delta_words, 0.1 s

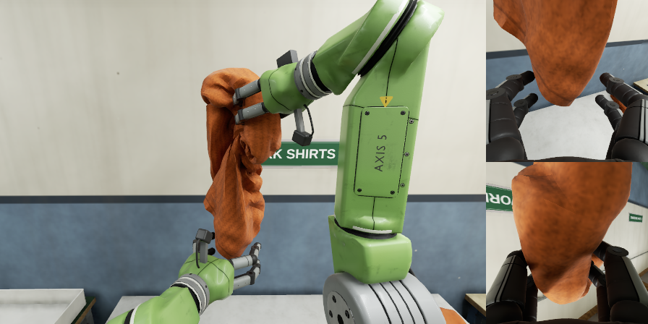R 11 13 455, -55 31 78, -82 0 -58, 11, tips 18 -12 145, 18 15 145, -18 12 146, -18 -13 146. L -23 306 424, 36 17 92, 93 0 -36, 90, tips 18 53 146, 18 -53 147, -18 -53 147, -18 53 147. Base. Head 0 14. Camera 873, 0 25 97, 100 0 0

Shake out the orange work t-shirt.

R right 0 tipaway 0 close 11t500530482i500459473m500458470r500542470 L right 0 open 1t500500500i500500500m500500500r500500500 B500500500 E500501
